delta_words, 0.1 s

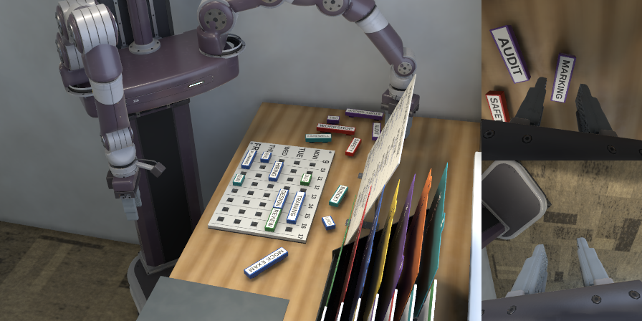R -352 1028 1232, 0 100 0, -2 0 -100, 42. L 376 1062 1555, -1 100 0, 82 1 -58, 42. Base. Camera 1106, -5 59 81, 100 8 0

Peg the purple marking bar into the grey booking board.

R right 0 tipaway 0 L down 2 tipaway 0 B500500500
